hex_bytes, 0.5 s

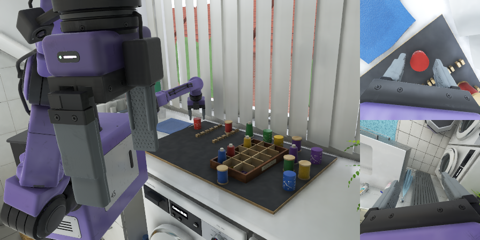R -66 128 256, 0 100 0, 32 0 95, 94. L 58 541 1574, 1 97 26, 100 1 -7, 64. Base. Camera 622, -2 33 94, 100 7 0

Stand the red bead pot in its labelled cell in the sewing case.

8008008008008008000007F880283A80080080051C800800800
